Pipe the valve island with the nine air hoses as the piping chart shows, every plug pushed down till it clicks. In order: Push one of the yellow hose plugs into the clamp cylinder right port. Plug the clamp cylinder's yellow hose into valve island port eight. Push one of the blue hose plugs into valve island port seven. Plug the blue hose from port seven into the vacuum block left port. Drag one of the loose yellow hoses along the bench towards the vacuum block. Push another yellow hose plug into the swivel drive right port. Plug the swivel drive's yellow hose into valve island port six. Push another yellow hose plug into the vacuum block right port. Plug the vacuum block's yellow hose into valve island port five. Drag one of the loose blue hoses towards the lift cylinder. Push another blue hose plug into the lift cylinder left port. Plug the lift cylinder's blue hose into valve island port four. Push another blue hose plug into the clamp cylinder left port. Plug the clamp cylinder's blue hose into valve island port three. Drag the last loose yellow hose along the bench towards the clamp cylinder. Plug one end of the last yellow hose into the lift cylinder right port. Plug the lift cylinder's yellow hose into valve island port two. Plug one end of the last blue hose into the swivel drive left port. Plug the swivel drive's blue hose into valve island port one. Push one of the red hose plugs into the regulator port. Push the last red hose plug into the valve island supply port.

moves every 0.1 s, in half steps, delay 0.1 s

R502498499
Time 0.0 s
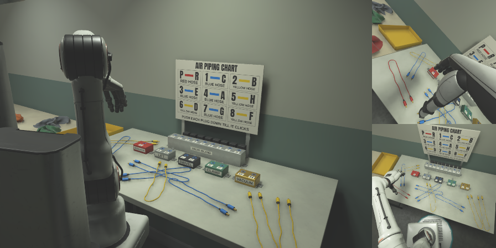C518 R413584548500600499523501597136t521485675i530648677m506649678r482650673l460647646e444514416

Ri499500500m500498500
R502500499i497500500m500473498r500485502l500497502
Ri494500500m501437479r501441491l502469509
Ri493500499m502424446r502417458l509424494
Rm503447440r503432425l510415454
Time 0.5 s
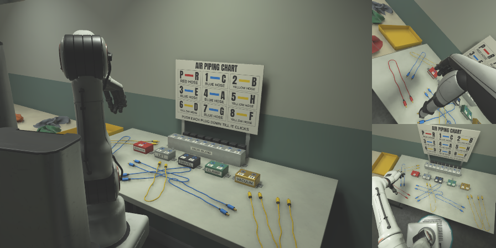C518 R413584548500600499523501597117t521484675i525648677m506598665r483605669l462625654e444514416

Rm502479459r502470436l506448436
Rl501487452
Rm500498491r501500492l500501482
Ri500501500m500500493r501500497l501502492
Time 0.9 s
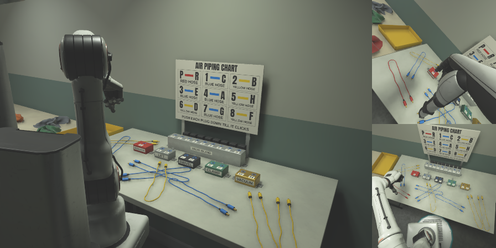C518 R413584548500600499523501597097t521484675i522643678m509562612r485557597l469554593e444514416

R504500499498504501500t500506501i500496500
R507502502498510504500t500511501i500490500l501501497
R515508506496520508500t500514501i500488500
R525514508492534512500t500513500i500489500
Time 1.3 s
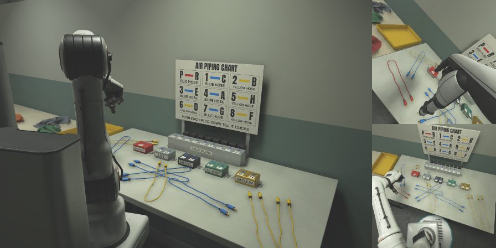C518 R414584548499600499526502596088t522491676i522637678m509562605r486557594l470556585e444514417

R532516510490546516500t500512500i500488500
R533520512490554516500t500512500i500488500
R536522512490558516500t500513500i500489500
R537524511490560516500t500512500i500488494
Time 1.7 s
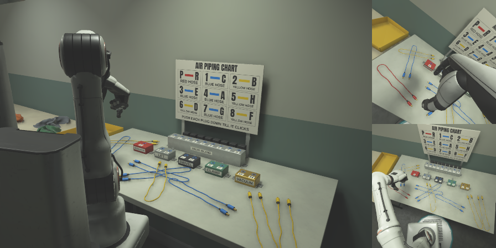C518 R419588550486599494555512583063t522507677i522621678m509562605r486557594l470556585e441513423

R537524511490560513500t500509498i500488487
R536524509490560510500t500509493i501488480
R534522511492560509500t500510485i501490485
R533522509493560508500t501508485i502490492
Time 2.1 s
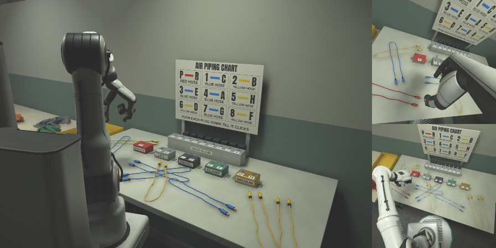C518 R426593552473596497583525549040t522522674i522604664m509562605r486557594l470556585e439513432

R535524508494560505500t500503491i502490498
R533524509495560504500t501506492i501495500
R530522509494560502500t501511494i500495500
R532522508493560501500t502510496i500496500
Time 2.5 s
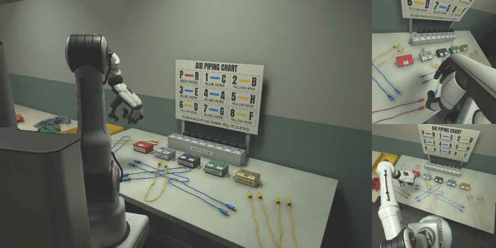C518 R434599556469595508595531501023t523532657i525592657m509562605r486557594l470556585e437514445

R530522509494560499500t501508499
R529522507496560498500t501503500
R529524507496560495500
R529524507496560495500t500502500
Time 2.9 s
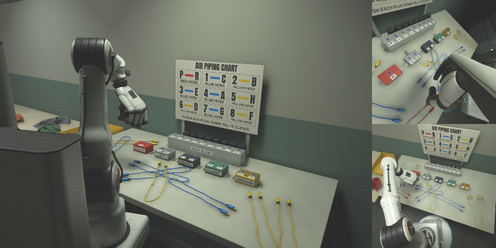C518 R439603558474595517588530462012t524542655i525589657m509562605r486557594l470556585e437516453

R528522509497560493500t500499500
R526520510497558493500t500503498i501495498m500500498r500501498l500500498
R527522511498560491500t500502500i500499500m500500501r500501500l500499500
R527524511497560490500t500504499i500497499m500500499r499500500l500500499
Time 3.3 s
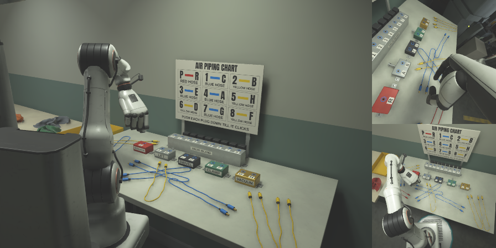C518 R446608560489597523563525427011t524543654i525588656m509562605r486557593l470556584e437520465

R526524510496560488500t500501501i499502501m500500501l500500501
R527522511497558487500r500500501
R527522511499560486500t500499501
R526522513499560486500
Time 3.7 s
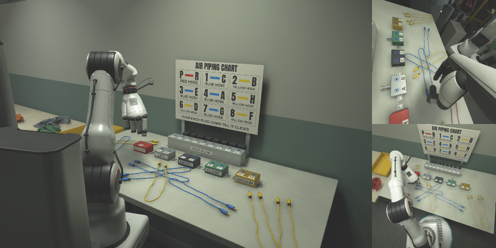C518 R453613563509597522526519405008t524545654i525588657m509561605r486557593l469556585e438527478

R527522514499560486500
R527524514499560483500
R526522513499556483500
R522518511499548486500
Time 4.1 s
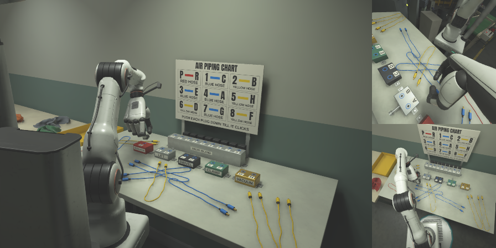C518 R459618566529595511482516403009t524545655i525588657m509562605r486557594l469556585e440537490

R518512509500536490500
R514508504501522494500
R506502501503510497500
R502500499
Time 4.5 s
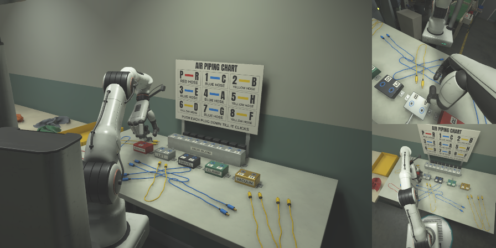C518 R464621568539592499456518412009t524545655i525588657m509562605r486557594l469556585e443544497

hold
R502498499500500500500
hold
hold
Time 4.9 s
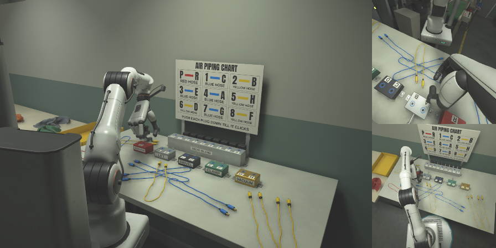C518 R464622568539592500455519413009t524545655i525588657m509562605r486557594l469556585e443544497

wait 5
R502498496
R503496495
hold
R500498497
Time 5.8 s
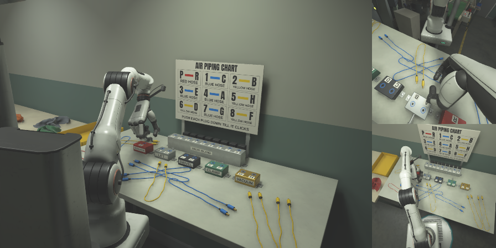C518 R464621568539592499455519413009t524545655i525588657m509562605r486557594l469556585e443544497

hold
hold
B497498500
B490492500
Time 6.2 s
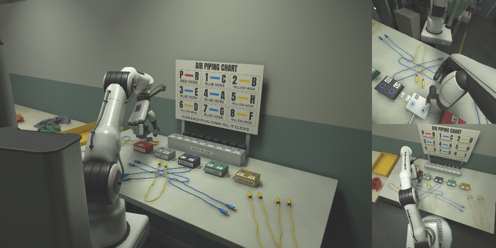C518 R464621567539592499455519413009t524545655i525588657m509562605r486557594l469556585e444544497

B481484500
B471477500
B463471500
B457466500
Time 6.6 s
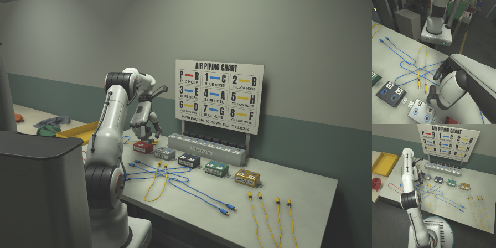C518 R469621556539592499455518413009t524545655i525588657m509562605r486557594l469556585e450544483

B453463500
B450461500
B449460500
B451461500
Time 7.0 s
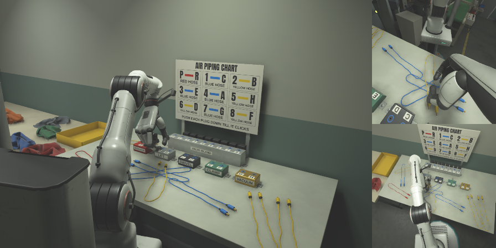C518 R479621536539592499455518413009t524545655i525588657m509562605r486557594l469556585e458544465

B455464501
B460469501
B467474500
B476481500
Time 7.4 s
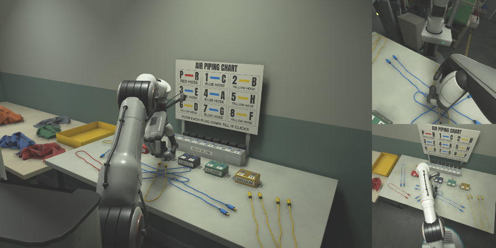C518 R489621513539592500455519412009t524545655i525588657m509562605r486557594l469556585e469544442

B485487500
hold
hold
hold
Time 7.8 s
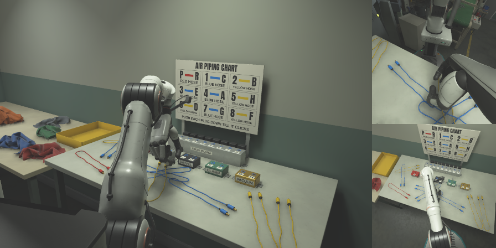C518 R494621504539592500455519413009t524545655i525588657m509562605r486557594l469556585e473544434

hold
hold
R506500495500494497500
R514502492498486491500
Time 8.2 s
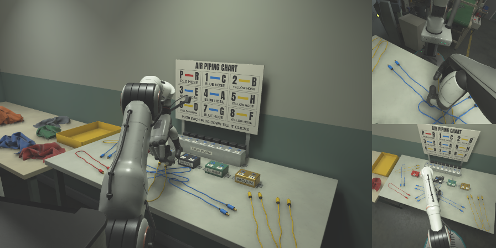C518 R494621505539592500456519412009t524545655i525588657m509562605r486557594l469556585e473543434

R526506487497472484500
R535510482495460478500
R544512478494450474500
R551512474491444473500
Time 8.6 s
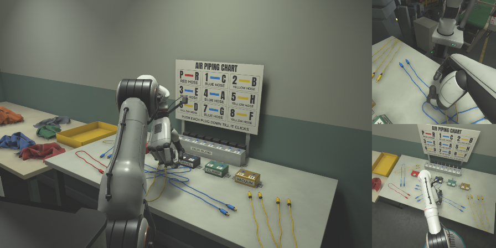C518 R499623503548588506475520405009t524545655i525588657m509562605r486557594l469556585e470540431

R555512473490442475500
R555512473487442477500
R558512473485444479500
R560512475486446483500
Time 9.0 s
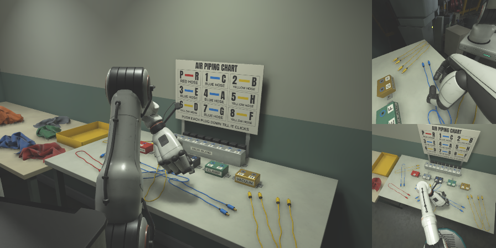C518 R511626499557579524521514403009t524545655i525588657m509562605r486557594l469556585e467531421

R561512474486448486500
R563510473487450487500
R563510473488452492500
R563510473491456495500
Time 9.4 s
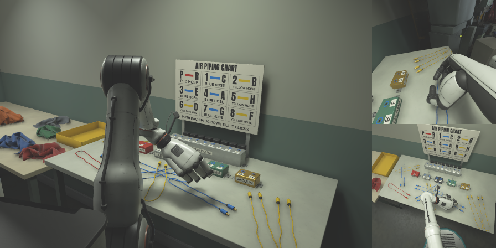C518 R524629495552576539558501419009t524545655i525588657m509562605r486557594l469556585e469524410

R564510474492460496500
R562510475492462499500
R562510475492466499500
R562508475493468501500
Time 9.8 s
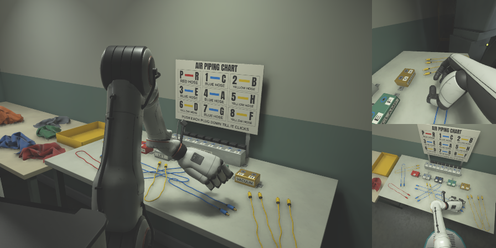C518 R537632490540578548581495442009t524545655i525588657m509562605r486557594l469556585e473519398

R565510476494468502500
R564508477495470504500
R564510477495474504500
R564508477495476504500
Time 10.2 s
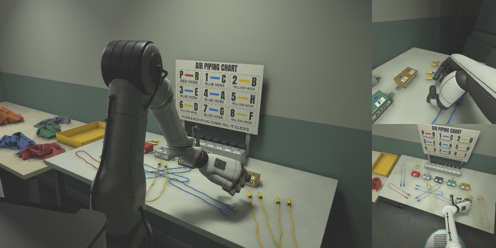C518 R549635486525581553593495464009t524545655i525588657m509562605r486557594l469556585e477516389

R562508478495476504500
R558508479494478502500
R547510482494482502500
R534512488497488503500
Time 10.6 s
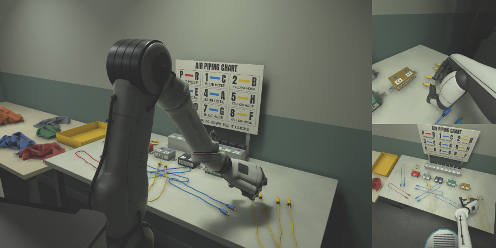C518 R561637482512584553598497482009t524545655i525588657m509562605r486557594l469556585e481516386

R519518492497494503500
R509526498494498502500
R503524500
R500516500498502501500
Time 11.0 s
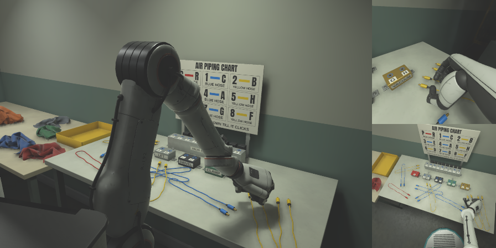C518 R566642481506586550599500489009t524545655i525588657m509562605r486557594l469556585e485517388

R500506497
hold
hold
hold
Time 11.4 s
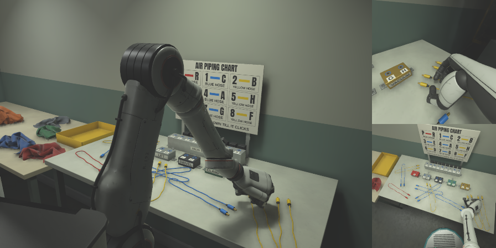C518 R566644481506587550599500488009t524545655i525588657m509562605r486557594l469556585e486518390

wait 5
R497500500
hold
hold
hold
R502510506500494500500
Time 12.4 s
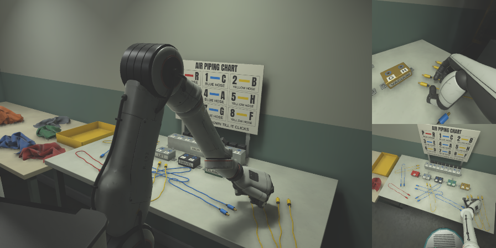C518 R566645481506587550599500488009t524545655i525588657m509562605r486557594l469556585e486518390

R506520513500490500500
R503526510
R500524503
R497520500
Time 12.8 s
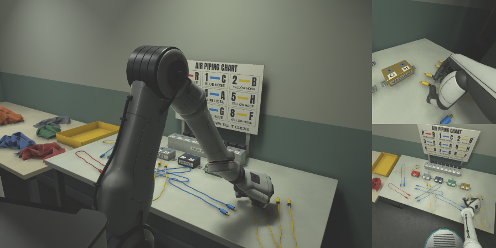C518 R567648483503587549600500493009t524545655i525588657m509562605r486557594l469556585e489519393

R500516500
R500514500
R500512500499500498500
R499508498497500500500
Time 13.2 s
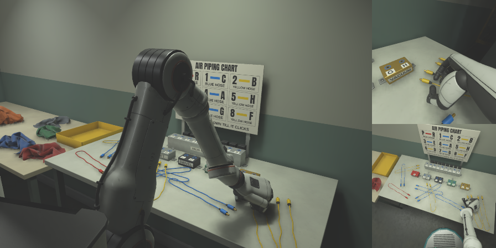C518 R567652483504587550600500492009t525545655i525588657m509562605r486557594l469556585e491520395

hold
hold
R499498498502500499500
R500490500i500501501
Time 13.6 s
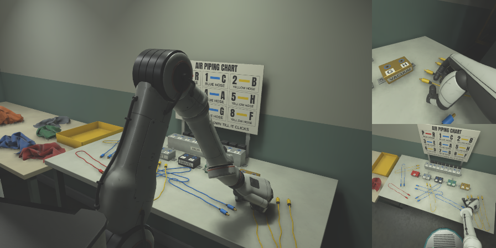C518 R567652483504587549600500493009t525545654i525588656m509562605r486557594l469556585e491521396

R502490512t498500500
R502494524t499500500
R501500530
R501498527t501500500
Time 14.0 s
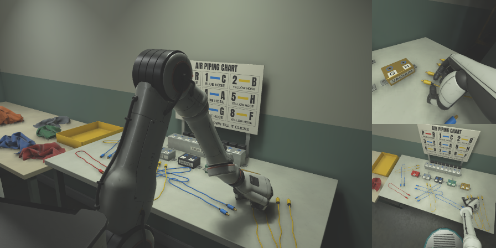C518 R567651486504587550600500493009t524545655i525589657m509562605r486557594l469556585e491521396

R500500516
R500504503
R499506498
R499508498
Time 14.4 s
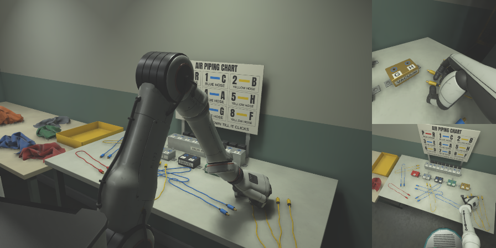C518 R567652489504587549600499492009t524545655i525589657m509562605r486557594l469556585e492522399

R499508498
Ri499500500
hold
hold
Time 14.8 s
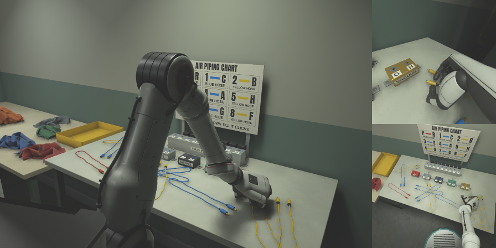C518 R567652489505587550600499492009t525545654i525588657m509562605r486557594l469556585e492522399

Rt499500501
Ri500499500
Rt499504500i500495500
hold
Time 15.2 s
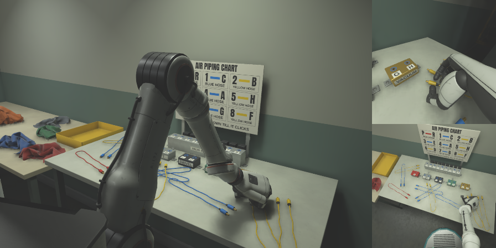C518 R567652489505587550600499492009t525545654i525588656m509562605r486557594l469556585e492522399

Rt499504500i501495500
Rt499503500i501495500
hold
Rt499502500i500495500
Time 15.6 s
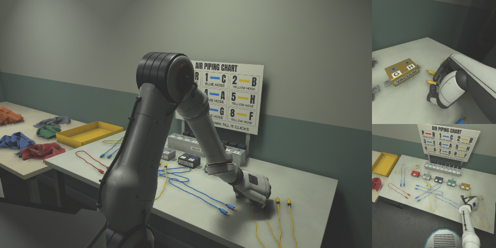C518 R567652489505587550600499492002t525549654i526583657m509561605r486557594l469556585e492522399

Rt499499500i500499499
Rt500505498i501494497m500500498r500500497l501500498
Rt501511495i502489494m500500495r500500496l501501496
Rt501515494i502486493r500500496
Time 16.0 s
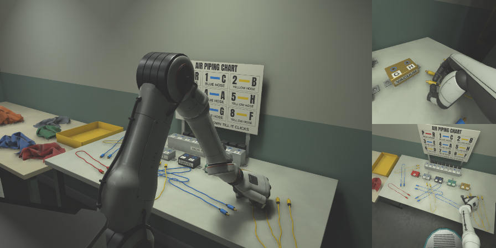C518 R567653489505587550600499492000t525550653i526579656m509561603r486557592l470556584e492522399

Ri502488493m500500495r500500496l501501496
Rt501515494i503487493m500500496r500500496l501501497
Rm500500496r500500496l501501497
Rm500500496r500501496l500501497
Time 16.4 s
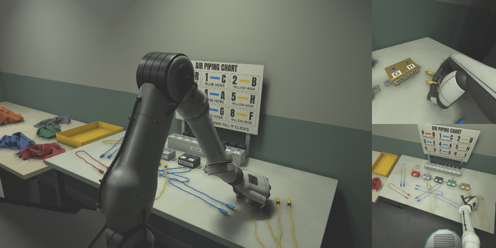C518 R567653489504587550600499492000t526551653i526579655m509562598r486557588l470557579e492522399

R500504500i501485492m500500496r499501496l500500497
Rm500500496r499501496l500501497
R500494500t501515493m500501496r499501496l500501497
R499482498503500500500
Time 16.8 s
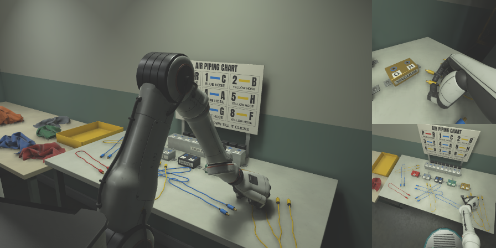C518 R567653489504587549600500492000t525551654i526578656m509562592r486558582l469558575e492522399

R497462500505498496500t501515493m500502498r500502498l500501498
R497448503504496492500t501511496i502489495m500502498r500502498l500501498
R493450511497488487500t500507497i501493497
R489462522489480483500r499502499
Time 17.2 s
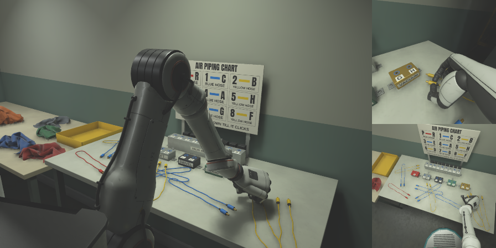C518 R567646490506586551600497494000t525551654i526578656m509564589r486560580l469560572e489520395

R485466533482474478500t501508497i502492496
R481466541477468472500t501510496i502490495
R478464546475466469500t501512495i502489494m500500501
R478468546474466467500t501513494i502487493
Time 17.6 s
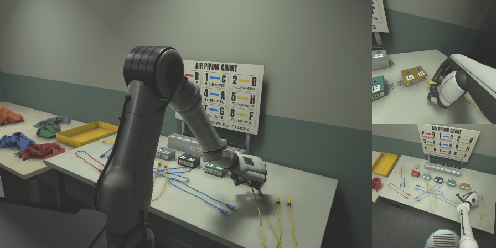C518 R564638496511590542597481514000t525551654i526579657m509564588r485561579l469560572e486519394

R478470546472466466500t502515493i503486492
R478472546471466467500t502516492i503485491
R476472547472468469500
R477474544472468469500
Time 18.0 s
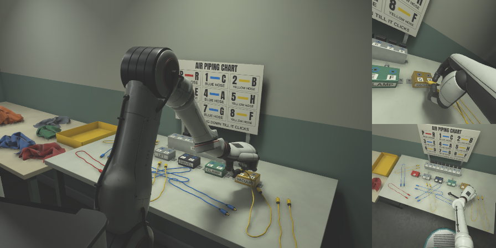C518 R560631507527593524580464547000t524551654i526578656m509564589r485561579l469560572e484520398

R475476546471468467500
R475478546470470465500
R475482546470472465500
R477484542471472467500
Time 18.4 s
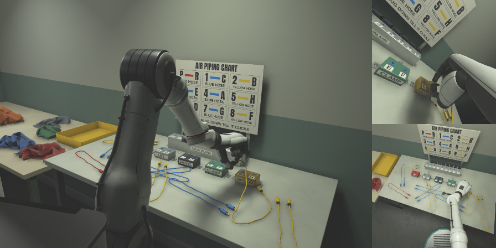C518 R556627515544589513560461570000t524551654i526578656m509564589r485561579l469560572e482521401

R477488542470472465500
R476488543470474465500
R476492543468476467500
R476492543468476467500
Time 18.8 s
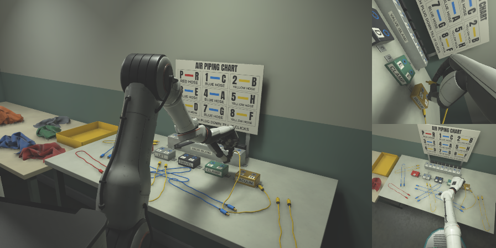C518 R553624524564577503534468588000t524551654i526578656m509564589r485561579l469560572e481524408

R477496542468476467500
R480498539468478467500
R482502535472480471500
R486504527478484479500
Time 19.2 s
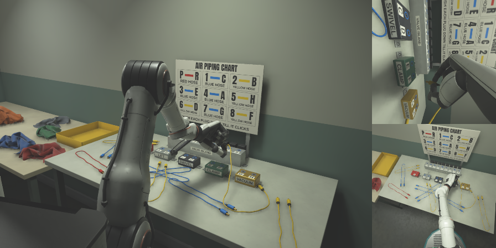C518 R548622534582557498510489599000t524551654i526578656m509564589r485561579l469560572e479529417

R491512515483490485500
R495524507489494493500
R497526503t502515493i503485492
R500520500497500500500t502511495i502490495m500500499
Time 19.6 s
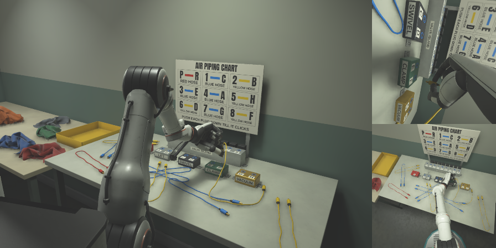C518 R547625538587549498503499600000t524551654i526578656m509564589r485561579l469560572e478532421

R500510497t501507497i501493497
hold
hold
R502498499
